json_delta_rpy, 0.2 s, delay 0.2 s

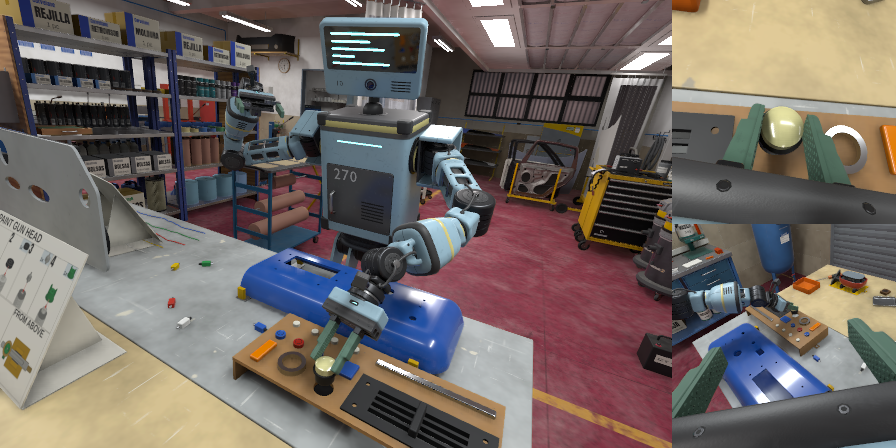R 345 -220 452, 57 77 -29, 81 -58 5, 110. L 733 283 59, 77 -11 -63, -14 -99 0, 36. Base. Camera 1153 510 479, -83 -46 -33, -50 86 8

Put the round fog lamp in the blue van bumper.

{"left": {"position": {"x": -44.9, "y": -2.7, "z": 3.0}, "rotation": {"roll": 0.1, "pitch": -0.1, "yaw": -4.1}, "grip": 0.00}}
